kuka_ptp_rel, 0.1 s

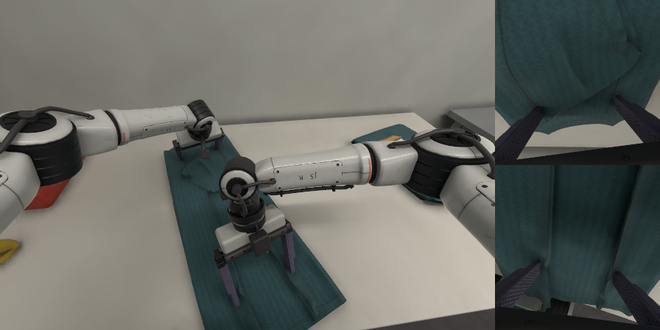R joints 81 11 -100 100 -79 92 62, 274 -35 820, -38 -19 -91, 45 -89 1, 128. L joints 86 12 -110 51 -111 62 -102, 708 183 821, 45 23 -86, -45 89 0, 128. Torso joints 335. Base. Head 0 45. Camera 150 0 1306, 71 0 -71, 0 -100 0

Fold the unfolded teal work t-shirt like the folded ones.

R: PTP_REL {A1 -0.18, A2 -0.33, A3 0.21, A4 0.52, A5 0.24, A6 -0.76, A7 2.84}
R: GRIP(128.0)
L: PTP_REL {A1 -0.15, A2 -0.75, A3 0.20, A4 -0.60, A5 0.18, A6 -0.67, A7 -1.68}
